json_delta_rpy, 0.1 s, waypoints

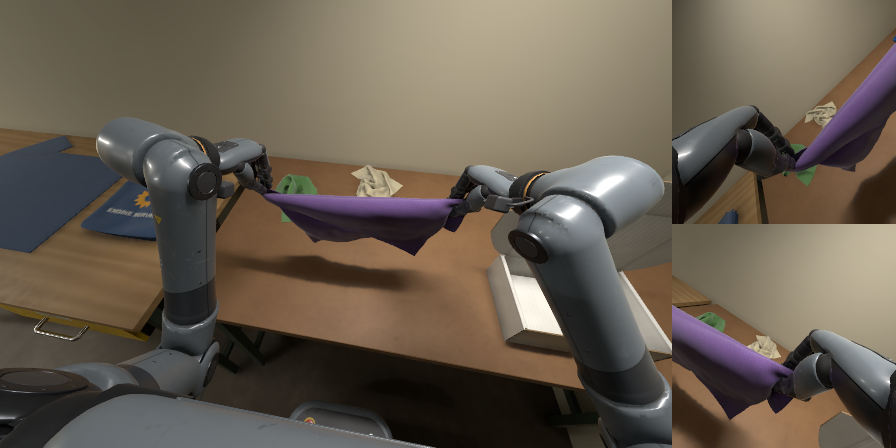R 498 -166 284, 18 24 -95, 97 12 21, 0, tips 15 39 124, 24 51 125, 6 49 125, -13 48 121. L 491 218 302, 27 -8 -96, -93 26 -28, 0, tips 18 -37 125, 24 -51 125, 6 -51 126, -13 -47 121. Base. Head 9 49. Camera 127 11 624, 65 10 -75, 15 -99 0

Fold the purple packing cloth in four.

{"right": {"position": {"x": -1.8, "y": -0.8, "z": 10.8}, "rotation": {"roll": -2.0, "pitch": -0.3, "yaw": 0.5}, "thumb": {"thumb_x": 5.2, "thumb_y": 33.2, "thumb_z": -15.2}, "index": {"index_x": -2.0, "index_y": -19.6, "index_z": -9.3}, "middle": {"middle_x": 0.0, "middle_y": -10.1, "middle_z": -5.5}, "ring": {"ring_x": 0.0, "ring_y": 0.3, "ring_z": 0.0}}, "left": {"position": {"x": -2.0, "y": 5.0, "z": -10.2}, "rotation": {"roll": 0.6, "pitch": 1.5, "yaw": 0.7}, "grip": 0.01, "thumb": {"thumb_x": 3.0, "thumb_y": -33.0, "thumb_z": -14.9}, "index": {"index_x": -1.1, "index_y": 17.8, "index_z": -8.2}, "middle": {"middle_x": 0.0, "middle_y": 10.6, "middle_z": -5.5}, "ring": {"ring_x": 0.4, "ring_y": -0.9, "ring_z": 0.0}}, "head": {"pan": 0.5, "tilt": -0.1}}
